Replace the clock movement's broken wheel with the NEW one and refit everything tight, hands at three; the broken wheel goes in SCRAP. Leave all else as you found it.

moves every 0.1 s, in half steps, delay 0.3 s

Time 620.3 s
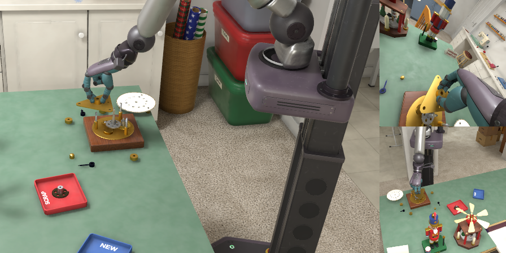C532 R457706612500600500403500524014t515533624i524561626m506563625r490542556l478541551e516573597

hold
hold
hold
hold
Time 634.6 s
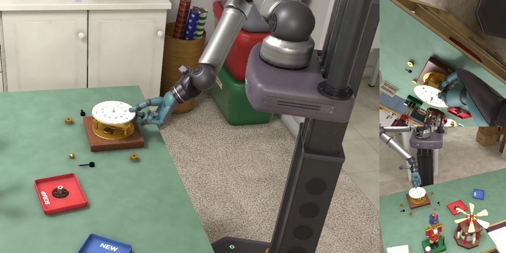C532 R481719618402505482505600501000t515544624i524554625m506554625r490543556l478542551e564636685

hold
hold
Rt503523489i497488495m499488494
Rt500501500i500499500m500499500
Rt500498500i500502500m500502500
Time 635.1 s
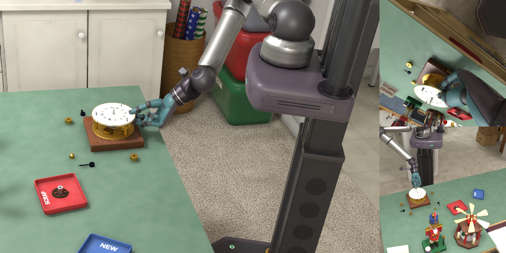C532 R481720618402505482505600501000t515544624i524554625m506554625r490543556l478542551e563637685

Rt500496500i500504500m501504500
Rt500490499i500509499m500509499r500499502l500499501
Rt500489500i500510500m501509500r500498504l501497503
Rt500493500i500505500m501504500r500499503l501498505
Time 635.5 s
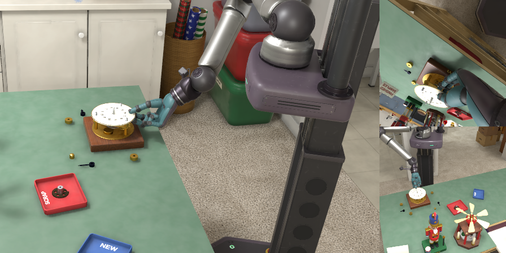C532 R481720618402505482505600501000t515541625i524556625m506556625r490543556l478542551e563637685

Ri500500501r500499506
R508500500l500500502
R520500502r500499505l500501503
R536500506r500500502l500500504
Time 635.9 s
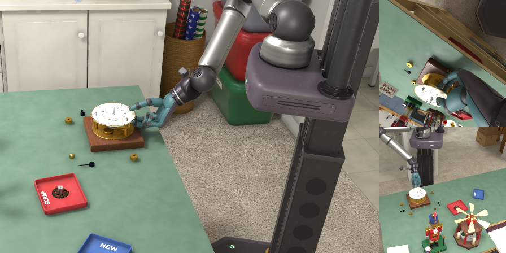C532 R481720618402505482505600501018t515531624i524564625m506564625r490541560l479539555e563637685

R546498507r500500502l500500503
R546498507
R534498505
R519486506506500500500l501500500
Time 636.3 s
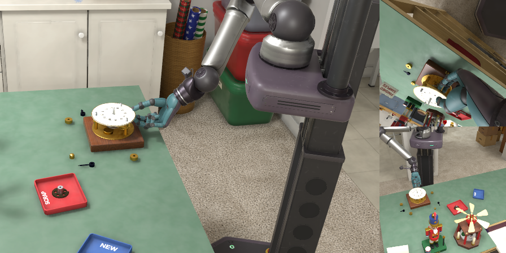C532 R484720618402505482505600501016t515531624i524563626m507563625r490540565l478539559e566638686

R503464508514500500500
R485444513538502497500
R465436525568502492500
R452444534593500480500
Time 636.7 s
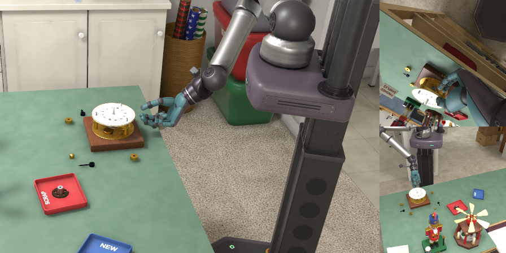C532 R490719620402505482505600503016t515531624i524562626m507563625r490540566l478539559e572637687

R440456540605498467500
R436472542603498451500t500493500i500507499m500507500
R432482543596496436500i500507499e344392362
R431492545584494420500i500506500e381406364
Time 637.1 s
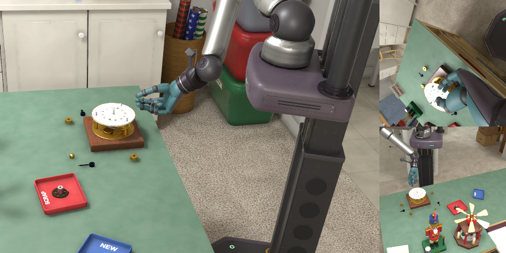C532 R484710625403518487511591541016t515531624i524562626m507563625r490540566l479539559e553622682

R428502545566494406500e410428377
R426514543548492397500e426450386
R424524543528490394500e436484410
R424538543508488398500
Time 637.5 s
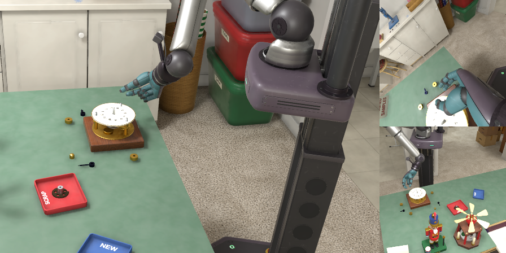C532 R473710633418557504535546582030t515524624i524569625m507569625r490540566l479539559e525603661

R425558545490486403500
R434574545480486413500
R454580534478488436500
R474570522485492461500
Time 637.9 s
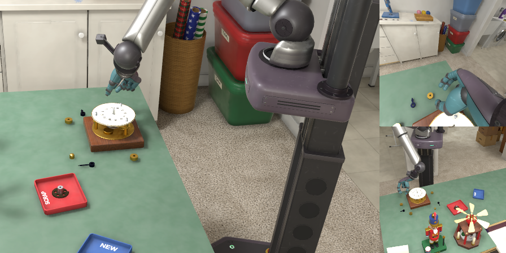C532 R461716641464592513546506589030t515524624i524570625m507569625r490540566l479539559e514598645

R490544510
hold
hold
hold
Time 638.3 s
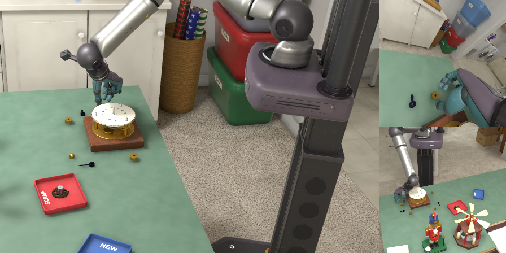C532 R455729646499600500541500591030t515524624i524570625m507569625r490540566l479539559e507616643

hold
hold
R501498501
hold
R501498501
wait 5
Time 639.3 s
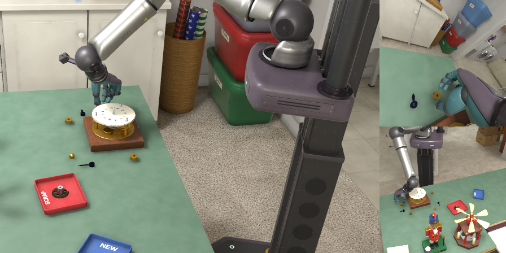C532 R455730647500600500541500591030t515524624i524570625m507569625r490540566l479539559e506619643

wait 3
R503500500
hold
hold
R504512498
R504526498
R503532497
R501526499t500505500i500495500m500496500
R501516499
R503508500i500495500m500496500
Rt500504500i500495500m500496500
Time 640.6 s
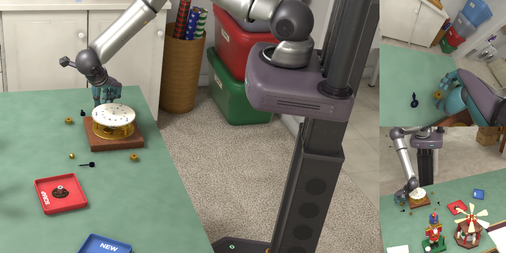C532 R455735646500600500541500591030t515524624i524570625m507569625r490540566l479539559e505622642

Ri500495500m500496500
Rt500503500i500495500m500496500
Rt500499500i500499500m500498500
Rt501506498i499497499m499498499r500500499
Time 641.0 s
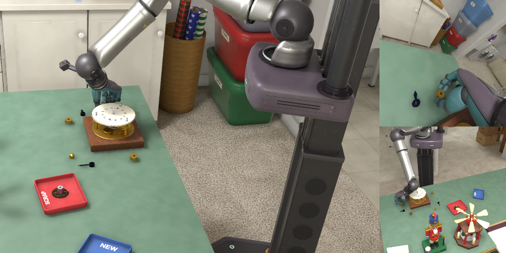C532 R455736646500600500541500591019t515530624i524563626m507564625r490540566l479539559e505623642

R501496499t501513496i499495498m499496498r500500497l500500498
R501482499500498500500t502518494i499492497m499494497
R503462497500490500500t502516495m500493497r500500497l501500497
R508438494500468500500i498491497r500500497
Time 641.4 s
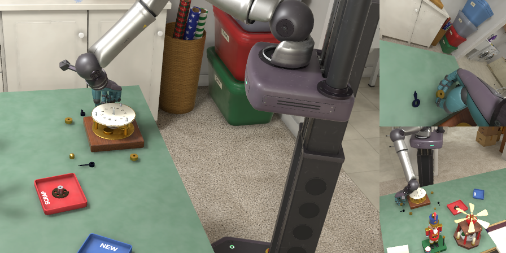C532 R455736646500600500541500591017t515529624i524561626m506562625r490540566l479539559e505623642

R511424491500444500500l501501498
R515426487500422500500r500500497l500500498
R518438484499410499500l500500498
R518452481499404499500e546420524
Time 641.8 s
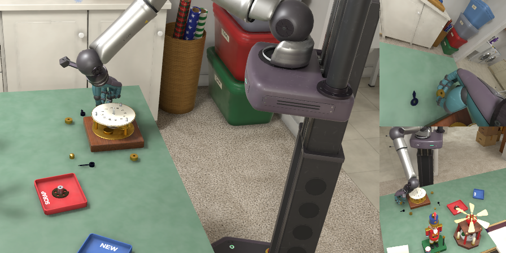C532 R455730646500600500531500595014t515532623i524561625m506562625r490540562l479539556e508614643

R518462481500404500500r500501497l500501498
R518468481500402500500
R521474481499402501500
R521476481499402501500t501514496r500501499l500501498e555452532
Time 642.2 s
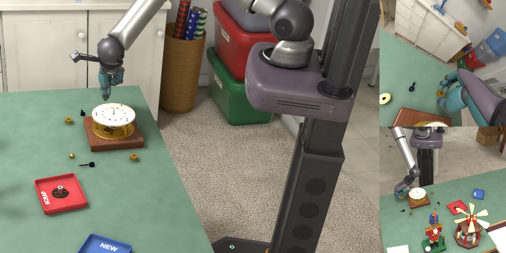C532 R458719643501600500479500598014t515532623i524561625m506562625r490540559l479540554e515598647

R521480481499402501500e558464538
R518482481500402500500e559474542
R518484481500402500500r499501499e561484546
R518486481500402500500e561492549
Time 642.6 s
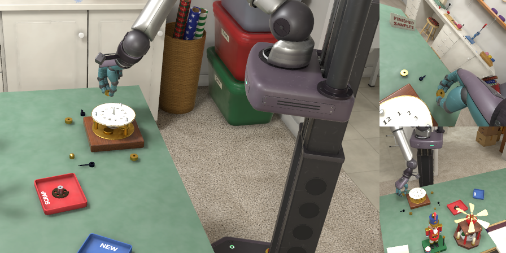C532 R461715640500600500428500570014t515532623i524561625m506562625r490541557l478541552e524589652

R518488484499402501500
R518490484497402500500
R516490482497402500500
R516492482499404501500
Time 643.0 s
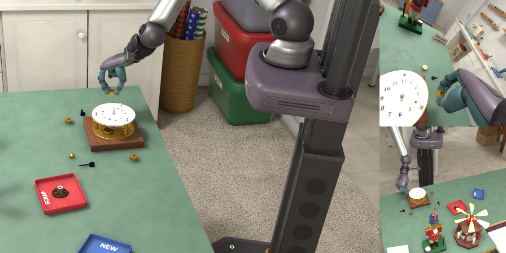C532 R464712636500600501402500518014t514532624i524561625m506562625r490542556l478541551e534587659

R516494482499404501500
R515494484499402501500
R515494484499402501500e498536520
R516498482500402500500e485536510
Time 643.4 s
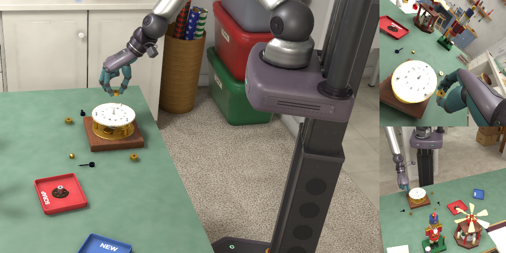C532 R467711633500600500408501461014t514532624i524561625m506562625r490542556l478541551e541590666

R515500481500404500500e473538502
R515504481499410499500e466542498
R515506484499420499500e463536493
R511504488499446499500
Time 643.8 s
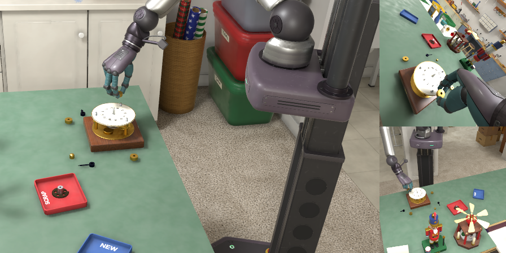C532 R469710631500600500439500421014t514532624i524561625m506562625r490542556l478541551e541594669

hold
hold
hold
hold
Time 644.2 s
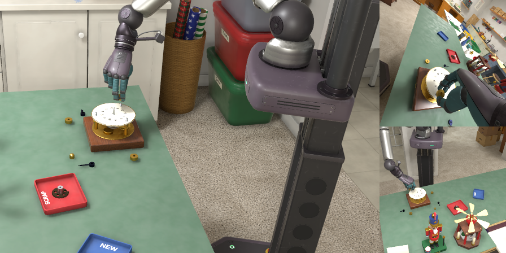C532 R471712628500600500485500401014t514532624i524561625m506562625r490542556l478541551e535601668

R501500499
hold
hold
R503500497
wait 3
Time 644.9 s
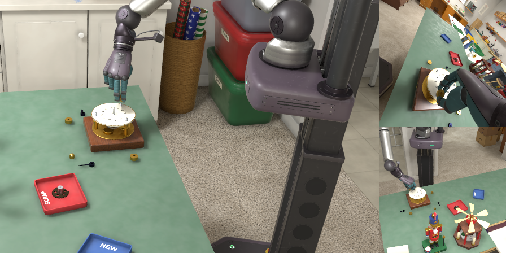C532 R471712628500600500486500401014t514532624i524561625m506562625r490542556l478541551e535601668

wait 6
R500496500
hold
hold
hold
R501504499
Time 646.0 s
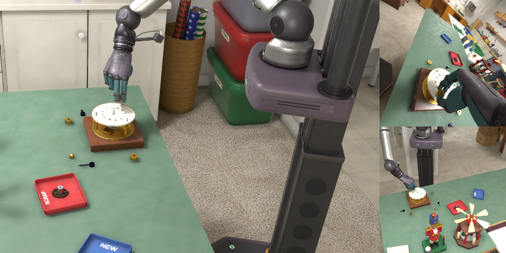C532 R471712628500600500486500401014t514532624i524561625m506562625r490542556l478541551e535601668

R499508499
R497512497
R499514499
R501516499
R501514499
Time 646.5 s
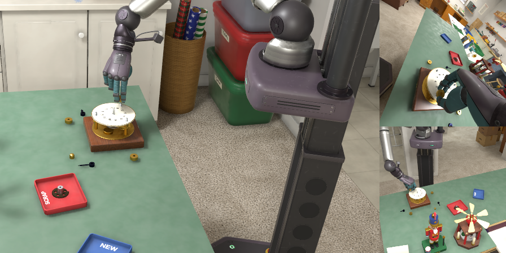C532 R471713628500600500486500401014t514532624i524561625m506562625r490542556l478541551e535602668

R501510499
hold
hold
hold
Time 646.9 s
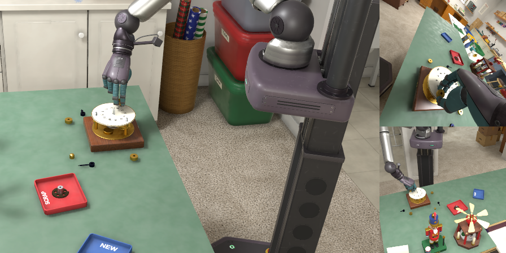C532 R471716627500600500486500401014t514532624i524561625m506562625r490542556l478541551e534604668

R501498499501546501500t502518494i498489496m500493497
R500498497501592501500t502519494m500492497
R500498497501630501500i498489496
R500498497499640501500
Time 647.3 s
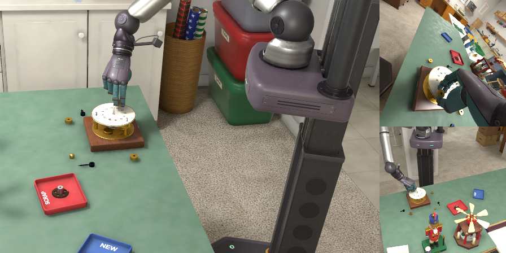C532 R471716627500600500485500401014t515532624i524561625m506561624r490542556l478541551e534604668

R500498497499642501500t502520493m500494497
R499498499500642500500
R499498499500640500500e461480463
R499498499501640501500e443496458
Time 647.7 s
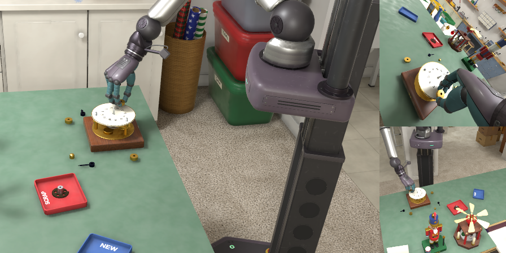C532 R470716627500600499417500444014t514531624i523559625m506560624r490542556l478541551e541595669

R499498499503640500500e432514455
R499498499503642500500
R499498499501642499500e418534445
R499498499503642500500t505522493i499492497
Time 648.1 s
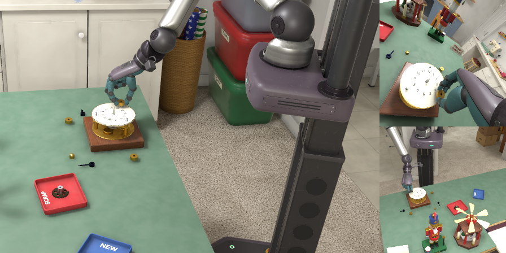C532 R470716627500600499403500524014t513531624i523558625m506560624r490542556l478541551e533593663

R499498499501640499500e428552451
R499498499501640499500
R497498500500640500500
R497498500500642500500t507521493m499493497e457564473
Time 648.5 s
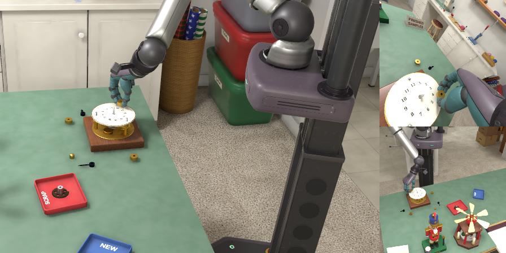C532 R470716627500600500444500583013t512531624i524558625m507561624r490542556l478541551e523598656

R499498501500642500500
R499498501500642500500
R499498501500642500500
R499498501500642500500
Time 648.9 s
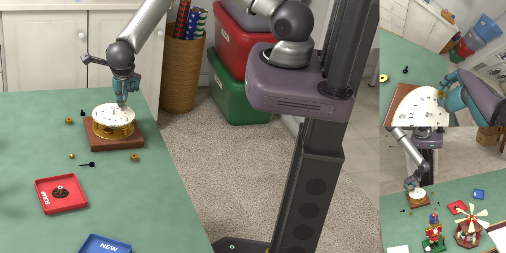C532 R470716627500600500533500594013t513532624i524559625m506562624r490542556l478541551e512610649

R500498503500642500500
R500498503499642501500t505519493i497489496m500492497e521550539
R500498503499642501500
R501498501499642501500
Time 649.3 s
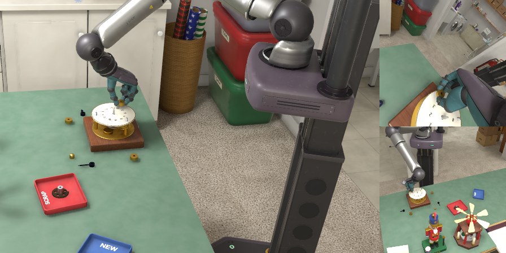C532 R470716627500600500592500539013t514533624i524560625m506562624r490542556l478541551e511619650

R501498501499642501500
R501498501500642500500
R501498501499642501500
R501498501499642501500
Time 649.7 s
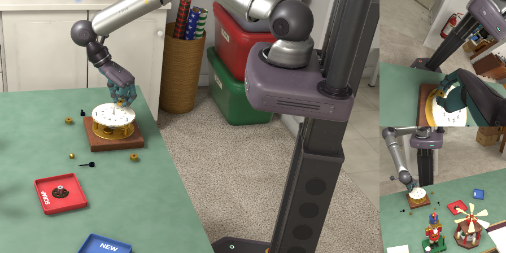C532 R470716627500600500591500458013t515532624i523560625m506561624r490542556l478541551e518624660

R503498500500644503500e613488578
R501498499500644503500e615488570
R501498499500644503500
R500498497499642501500t503515495i499492497m500494498
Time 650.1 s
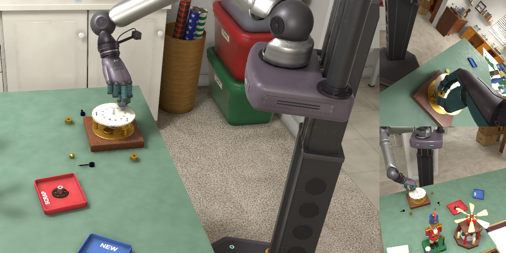C532 R471716627500600500540500408013t515532624i523560625m506561624r490542556l478541551e529624670

R500498497499642501500t501505498i500497499m500498499
R500498497500636503500t500499500i500501500m500501500
R500496497500598503500t500497500i499504500m500503500
R500496500t501496500i499506500m500505500
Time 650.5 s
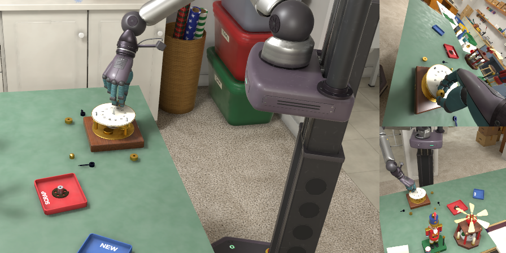C532 R471716627502600500449501414014t515532624i524560625m506561625r490542556l478541551e548614679

Rt501494500i500508500m500507500r500500503l500500503
R500498503500504503500t501495500i501505500m500505500r500499504l500499503
Rt501498500r500498507l501498506
Rr500499504l500499503
